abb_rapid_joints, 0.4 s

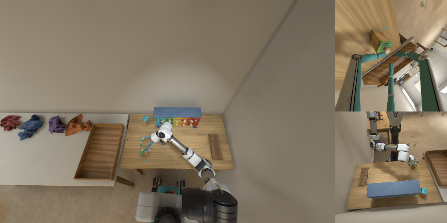R joints 30 7 -53 101 66 -85 -62, 377 227 951, -32 62 -71, -47 55 69, 36, tips 0 -24 199, 21 12 199, -21 12 200. Torso joints 528. Base. Camera 45 1 2040, 54 4 -84, 8 -100 0
MoveAbsJ [29.8,7.3,-53.4,100.7,66.0,-84.6,-61.7], vmax, fine, tool0;
g_MoveTo 35.7;
Set_thumb [0.0,-24.0,199.3];
Set_index [21.1,12.3,199.4];
Set_middle [-21.1,11.9,199.7];
Set_torso [527.6];
Set_base [0.0,0.0,0.0];

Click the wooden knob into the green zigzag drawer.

MoveAbsJ [41.3,5.1,-68.8,103.5,58.2,-89.1,-91.4], vmax, fine, tool0;
g_MoveTo 35.5;
Set_thumb [0.0,-24.4,199.5];
Set_index [21.4,12.6,199.9];
Set_middle [-21.3,12.3,200.1];
Set_base [-0.2,0.0,0.0];
